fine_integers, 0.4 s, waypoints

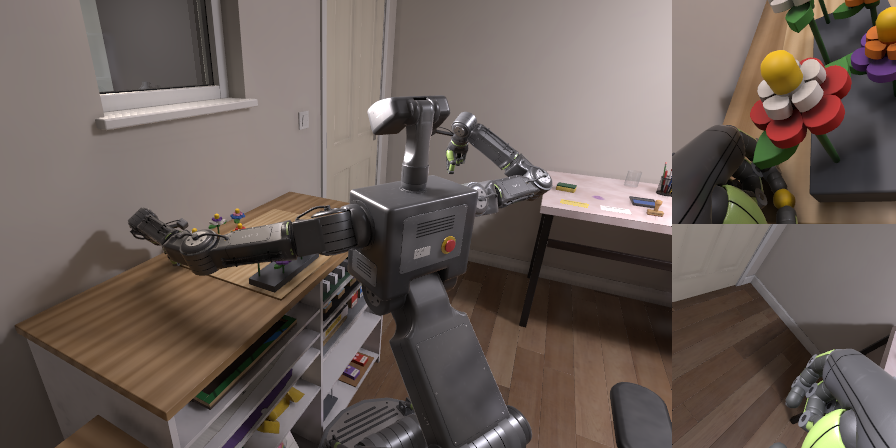R 337 -456 235, 0 0 -100, 77 -64 0, 19, tips 17 23 106, 17 71 108, 6 43 74, -10 40 66, -21 39 60. L 550 494 3, -7 -11 -99, -85 53 0, 3, tips 18 -33 106, 18 -59 108, 6 -44 68, -10 -40 60, -21 -40 55. Base. Camera -681 633 637, 79 -47 -40, -50 -86 1
33666,-45585,23526,28457,13303,10,1888,1693,2308,10602,1718,7055,10774,614,4338,7427,-1010,4027,6586,-2099,3875,5970,55002,49419,304,14582,-26452,950,323,1765,-3306,10591,1848,-5888,10756,640,-4370,6815,-955,-4015,6048,-2106,-3962,5498,0,0,0

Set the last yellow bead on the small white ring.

33690,-45536,23538,28513,13181,30,1862,1726,2258,10752,1785,6962,10767,616,4343,7373,-1016,4036,6574,-2067,3863,5976,55026,49527,2377,14681,-26384,932,0,1771,-3556,10414,1956,-5304,10502,641,-4373,6414,-952,-4113,5659,-2114,-4075,5227,0,0,2
